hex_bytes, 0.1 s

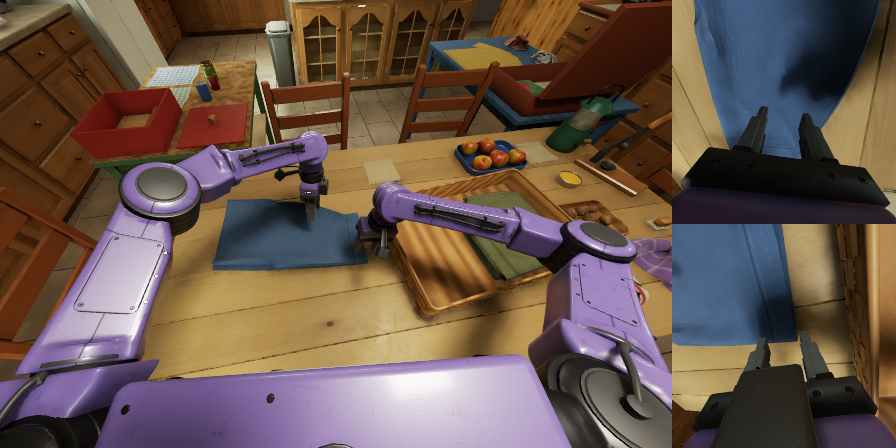R 86 585 318, -19 98 -2, 98 19 10, 44. L -72 564 440, -3 98 -18, 14 18 97, 45. Base. Camera 652, 0 82 57, 100 0 0

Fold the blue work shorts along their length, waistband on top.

8017F78058008008008757F38027FE80080080086B800800800
